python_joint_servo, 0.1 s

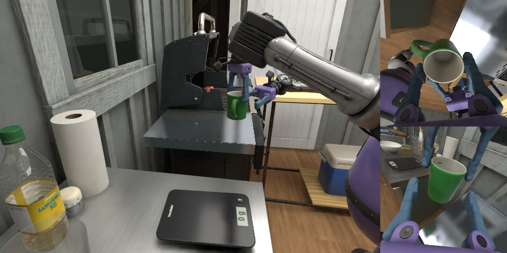R joints 76 12 -78 77 -49 30 -58, 539 171 171, 3 98 -19, 100 -3 0, 100. L joints -58 147 66 83 117 -89 126, 541 221 205, 0 1 -100, 99 -13 0, 81. Torso joints 240. Camera -59 832 436, 77 -51 -39, -56 -83 -2
right.servo_j([1.320, 0.206, -1.365, 1.337, -0.849, 0.525, -1.020])
right.gripper.move(0.100)
left.servo_j([-1.004, 2.559, 1.144, 1.449, 2.037, -1.547, 2.195])
left.gripper.move(0.081)
torso.move(0.240)

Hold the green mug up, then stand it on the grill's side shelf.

right.servo_j([1.308, 0.136, -1.362, 1.272, -0.854, 0.517, -1.034])
left.servo_j([-1.002, 2.559, 1.144, 1.449, 2.038, -1.549, 2.195])
left.gripper.move(0.071)
